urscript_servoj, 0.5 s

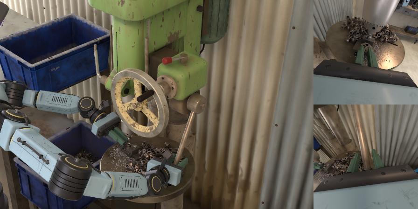R joints 60 103 -93 99 -126 -26 -149, 426 -575 904, 96 18 -20, 19 -98 2, 36. L joints 55 -9 -71 53 112 -34 110, 463 -275 809, 2 -95 -31, -100 -2 0, 12. Torso joints 188. Camera -662 -1407 2036, 63 54 -55, 66 -75 2
servoj([1.0502, 1.8027, -1.6279, 1.7232, -2.2005, -0.4521, -2.5991]) # right
rq_move(172) # right
servoj([0.9576, -0.1610, -1.2461, 0.9166, 1.9474, -0.5936, 1.9269]) # left
rq_move(228) # left
set_torso([0.188])

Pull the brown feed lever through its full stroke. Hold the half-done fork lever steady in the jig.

servoj([1.0555, 1.8043, -1.6332, 1.7254, -2.1929, -0.4551, -2.6142]) # right
rq_move(140) # right
servoj([0.9584, -0.1654, -1.2439, 0.9091, 1.9488, -0.5963, 1.9224]) # left
rq_move(196) # left
